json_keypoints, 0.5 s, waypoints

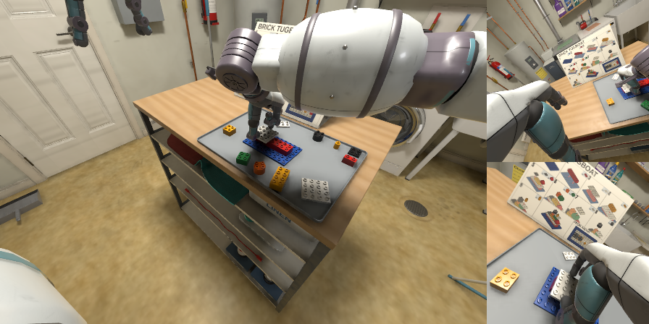R 699 207 41, 0 -2 -100, 96 -26 0, 29, tips 24 24 134, 24 92 136, 9 56 79. L 536 496 300, 0 0 -100, -100 0 0, 119, tips 21 14 152, 30 -130 154, 6 -130 154. Camera 253 39 363, 64 35 -69, 48 -88 0
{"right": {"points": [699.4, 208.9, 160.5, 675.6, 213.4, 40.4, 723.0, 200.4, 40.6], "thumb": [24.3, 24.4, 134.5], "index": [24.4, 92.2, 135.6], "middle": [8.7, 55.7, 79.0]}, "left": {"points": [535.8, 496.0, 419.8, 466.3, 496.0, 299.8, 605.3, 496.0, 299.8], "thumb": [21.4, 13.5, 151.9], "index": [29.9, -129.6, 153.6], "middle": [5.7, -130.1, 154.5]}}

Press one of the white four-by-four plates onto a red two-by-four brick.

{"right": {"points": [699.5, 208.5, 141.4, 683.0, 210.8, 21.4, 715.3, 202.0, 21.5], "thumb": [24.9, 31.2, 132.9], "index": [25.4, 86.1, 134.0], "middle": [8.7, 54.9, 79.6]}, "left": {"points": [536.4, 496.1, 419.5, 466.8, 496.0, 299.5, 605.8, 496.0, 299.4]}}
